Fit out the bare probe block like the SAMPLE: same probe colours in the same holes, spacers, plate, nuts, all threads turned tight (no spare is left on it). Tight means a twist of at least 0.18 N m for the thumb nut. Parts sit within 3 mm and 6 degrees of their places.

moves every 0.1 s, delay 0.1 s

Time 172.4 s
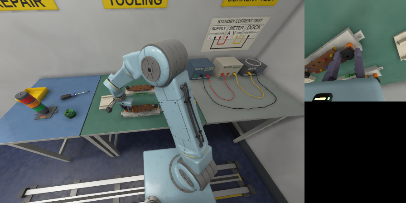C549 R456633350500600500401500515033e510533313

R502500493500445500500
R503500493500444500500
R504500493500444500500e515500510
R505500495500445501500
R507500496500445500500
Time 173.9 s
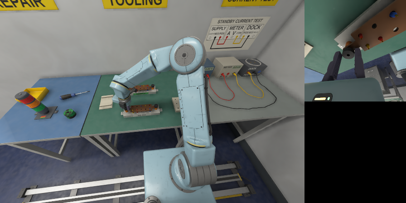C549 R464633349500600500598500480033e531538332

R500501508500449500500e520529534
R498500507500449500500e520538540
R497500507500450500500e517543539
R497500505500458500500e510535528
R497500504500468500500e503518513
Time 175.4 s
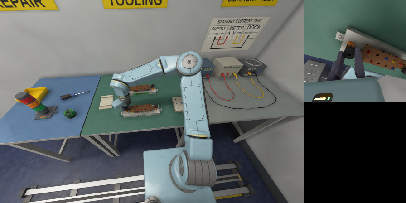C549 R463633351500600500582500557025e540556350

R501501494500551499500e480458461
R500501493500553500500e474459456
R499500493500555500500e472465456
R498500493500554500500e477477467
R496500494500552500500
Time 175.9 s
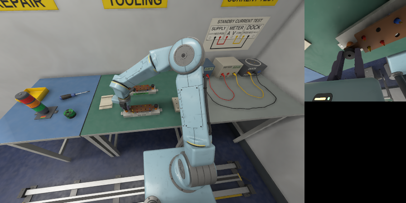C549 R463633349500600500592500462025e529537330

R495500494500553500500
R494500495500554500500
R494500496500554500500
R493500497500554500500
R493500498499555500500
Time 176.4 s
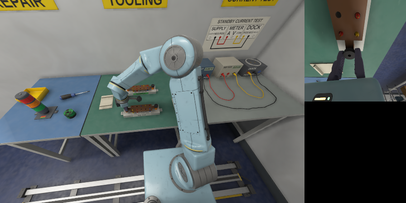C549 R461633347500600500525500403025e523534323

R493500499499555500500
R493500501500556500500
R493500502500555500500
R494500503499555500500
R495500504499555500500
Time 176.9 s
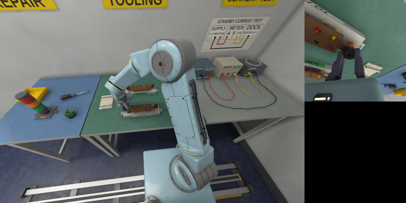C549 R458633348500600500422500437025e514532315

R496500504499555500500
R497500504500556500500
R498501504500555500500
R500501504499556500500
R501501504499555500500
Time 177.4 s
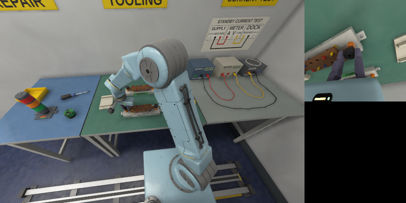C549 R458633351500600501403500525025e509532311

R502501503499556500500e492501494
R503501502499555500500
R504501501499556500500
R504501500499556500500
R503501499499549500500
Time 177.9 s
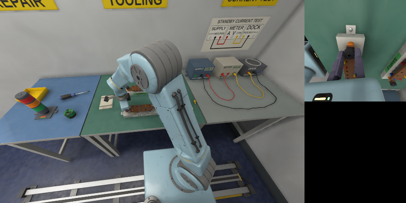C549 R460633353500600500473499596025e505532307

R502501498499538500510
R501501498499522500508
R499501498499509500500
R499501498
hold
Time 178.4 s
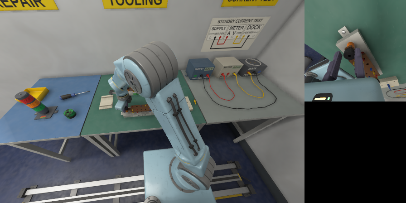C549 R461633353500600500522500598033e502532303

R499501499
R500501501
R499501501500490500500
R497500501500477500500
R495500500500463500500
R494501499500452500500
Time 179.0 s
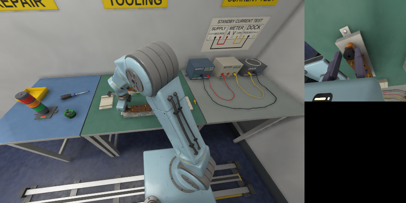C549 R460633354500600500498500600033e502532304

R494500498500447500500
R494499497500445500500
R494500495501445500500
R495500494501445500500
R497500493500445500500
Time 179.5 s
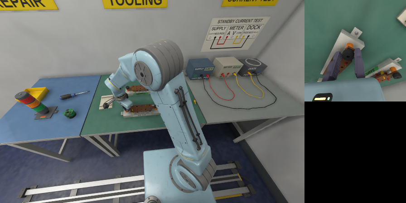C549 R457634352500600500414500551033e506533310

R499500493500445500500
R500500492500445500500e513500511
R502500492500445500500
R504500494500445500500
R504500494500444500500
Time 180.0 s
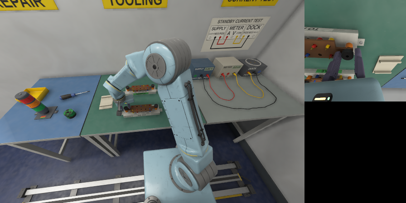C549 R457634348500600500412500452033e512533315

R506500495500445500500
R507500496500445500500
R507500498500445500500
R507500500500444500500
R508500501500444501500
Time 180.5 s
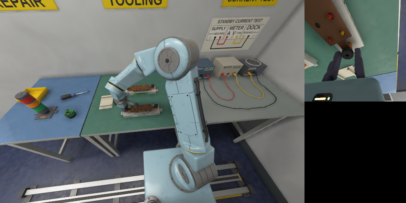C549 R461634346501600500509500400033e520533321

R508500502500445501500
R507500504500446500500
R505500505500446500500
R504500506500448500500
R503500507500448500500e514510517
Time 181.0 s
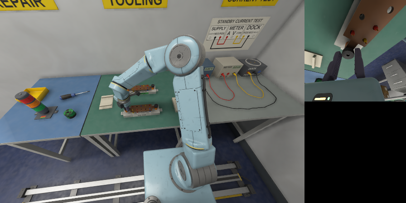C549 R464634348500600500585500447033e527535327

R502500507500447500500e513512518
R501500507500447500500e514515522
R499500507500447500500e519525533
R497501508500446500500e523538542
R497500507500451500500e519541539
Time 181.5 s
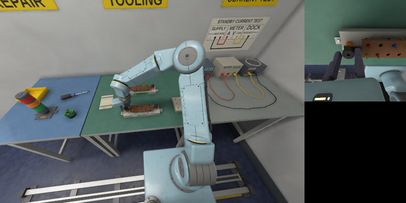C549 R464634351500600500590499543033e535544339

R497500505500460500500e511530526
R497500503500472500500
R498500500500487500500
hold
hold
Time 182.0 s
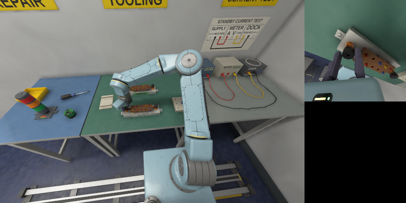C549 R463633353500600500556500583033e540556351

R499500499500500500490
R499500498499502500500
R500500497499514500500
R502500497500528500500
R502501496500541500496e493479482
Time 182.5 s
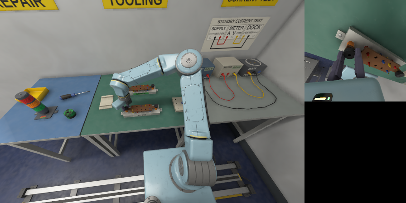C549 R462633352500600500567500574025e539556350

R502501494500549499500e483464466
R501501493500553499500e475460457
R500501493500555499500e472463455
R499501493500554500500e476475464
R498501494500554500500
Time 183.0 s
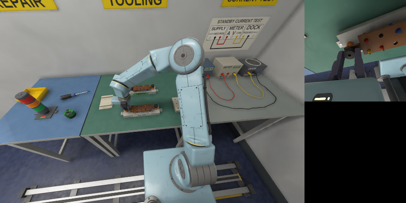C549 R464634350500600500599500489025e530539333

R496501494500554500500
R495501495500553499500
R494501495500553499500
R494501496500555500500
R493501497500555500500
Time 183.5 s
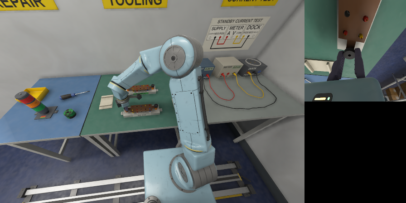C549 R462633347500600500534500406025e521533321

R493501498499556500500
R493501500499555500500
R493501501499555500500
R494501502499556499500
R494501503499556499500
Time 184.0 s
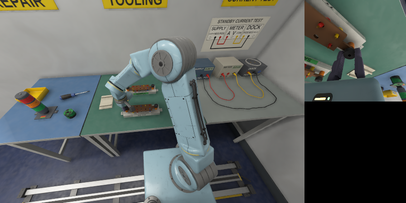C549 R459633348500600500444500417025e515532316

R495501504500556500500
R496501504500555500500
R498501505500556500500
R499501505499556500500
R500501504499556500500
